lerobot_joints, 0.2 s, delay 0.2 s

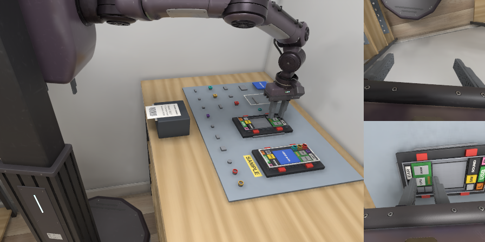R joints 66 104 -98 70 -62 15 42, 198 -719 59, 0 0 -100, -29 96 0, 28. L joints -28 -5 -12 134 -30 -109 37, 281 121 51, 0 0 -100, 0 100 0, 110. Torso joints 785. Base. Camera -590 -437 588, 80 6 -60, 9 -100 2
{"right_j1.pos": 66.2, "right_j2.pos": 104.3, "right_j3.pos": -97.9, "right_j4.pos": 69.8, "right_j5.pos": -62.1, "right_j6.pos": 15.4, "right_j7.pos": 42.5, "right_grip.pos": 25, "left_j1.pos": -28.2, "left_j2.pos": -4.9, "left_j3.pos": -11.6, "left_j4.pos": 133.8, "left_j5.pos": -30.4, "left_j6.pos": -109.2, "left_j7.pos": 37.0, "left_grip.pos": 100, "t1.pos": 784.6, "forward.pos": 0.0, "left.pos": 0.0, "turn_left.pos": 0.0}

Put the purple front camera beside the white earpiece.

{"right_j1.pos": 67.7, "right_j2.pos": 113.3, "right_j3.pos": -96.6, "right_j4.pos": 95.9, "right_j5.pos": -62.1, "right_j6.pos": 5.8, "right_j7.pos": 56.9, "right_grip.pos": 22, "left_j1.pos": -28.1, "left_j2.pos": -4.9, "left_j3.pos": -11.7, "left_j4.pos": 133.7, "left_j5.pos": -30.4, "left_j6.pos": -109.4, "left_j7.pos": 37.1, "left_grip.pos": 100, "t1.pos": 784.3, "forward.pos": 0.0, "left.pos": 0.0, "turn_left.pos": 0.0}
